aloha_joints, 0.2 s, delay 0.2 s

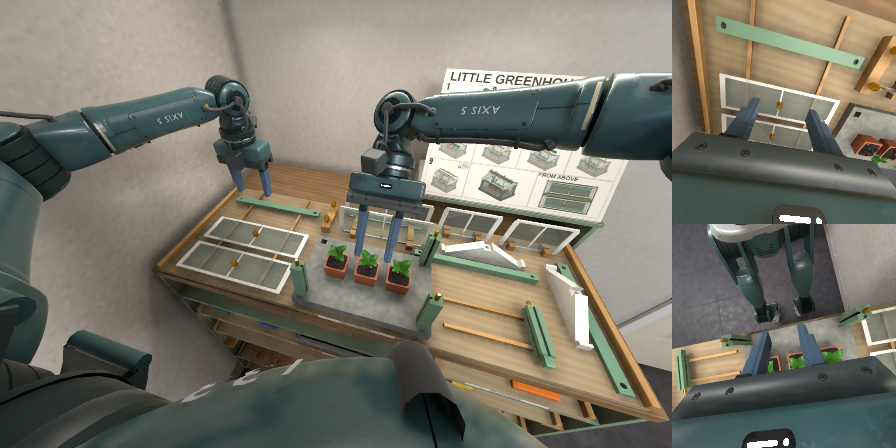R joints 108 4 -111 77 -35 91 63, 361 31 189, -58 0 -82, 1 100 0, 37. L joints 93 56 -90 84 -89 92 -152, 514 348 147, 0 0 -100, 0 -100 0, 64. Torso joints 409. Base. Camera 108 22 490, 69 20 -70, 27 -96 0
[1.621, 0.972, -1.577, 1.471, -1.548, 1.611, -2.646, 0.58, 1.884, 0.071, -1.932, 1.337, -0.618, 1.597, 1.106, 0.34, 0.409, 0.000, 0.000, 0.000]

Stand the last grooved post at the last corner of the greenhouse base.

[1.622, 0.972, -1.577, 1.471, -1.549, 1.611, -2.646, 0.58, 1.892, 0.352, -2.022, 1.524, -0.731, 1.583, 0.982, 0.34, 0.409, 0.000, 0.000, 0.000]
